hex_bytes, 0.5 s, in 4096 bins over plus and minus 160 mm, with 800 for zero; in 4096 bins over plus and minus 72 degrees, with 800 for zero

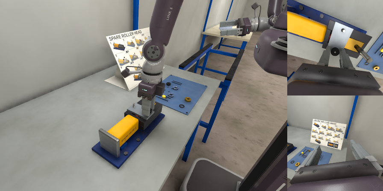R 432 130 902, -92 22 32, 26 -25 93, 94. L 37 355 457, 0 100 0, 41 0 91, 33. Base. Camera 448, 3 54 84, 100 -6 0

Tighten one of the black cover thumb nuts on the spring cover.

8008008008008008000008068017FF7FD7FC942D53800800800
